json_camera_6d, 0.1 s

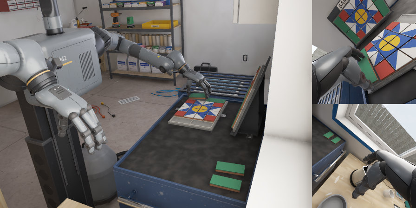R -180 78 637, 7 90 42, 89 13 -43, 96, tips 17 -13 122, 29 106 123, 6 107 125, -18 107 121. L 218 -51 1388, 22 88 42, -87 -2 50, 87, tips 16 5 124, 28 -98 125, 6 -98 124, -13 -42 57. Base. Camera 597, -7 -90 -42
{"right": {"position": [-0.180, 0.078, 0.637], "rotation": [0.445, -0.406, 0.798, 0.893, 0.134, -0.429], "gripper": 0.096, "thumb": [0.017, -0.013, 0.122], "index": [0.029, 0.106, 0.123], "middle": [0.006, 0.107, 0.125], "ring": [-0.018, 0.107, 0.121]}, "left": {"position": [0.218, -0.051, 1.388], "rotation": [-0.446, 0.470, -0.762, -0.868, -0.021, 0.495], "gripper": 0.087, "thumb": [0.016, 0.005, 0.124], "index": [0.028, -0.098, 0.125], "middle": [0.006, -0.098, 0.124], "ring": [-0.013, -0.042, 0.057]}, "base": [0.000, 0.000, 0.000]}

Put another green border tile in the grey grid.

{"right": {"position": [-0.180, 0.078, 0.637], "rotation": [0.445, -0.406, 0.798, 0.893, 0.134, -0.429], "gripper": 0.096, "thumb": [0.017, -0.013, 0.122], "index": [0.029, 0.106, 0.124], "middle": [0.006, 0.107, 0.125], "ring": [-0.018, 0.107, 0.121]}, "left": {"position": [0.219, -0.044, 1.391], "rotation": [-0.439, 0.464, -0.770, -0.872, -0.014, 0.489], "gripper": 0.072, "thumb": [0.017, -0.005, 0.125], "index": [0.028, -0.092, 0.125], "middle": [0.006, -0.093, 0.124], "ring": [-0.013, -0.043, 0.056]}, "base": [0.000, 0.000, 0.000]}
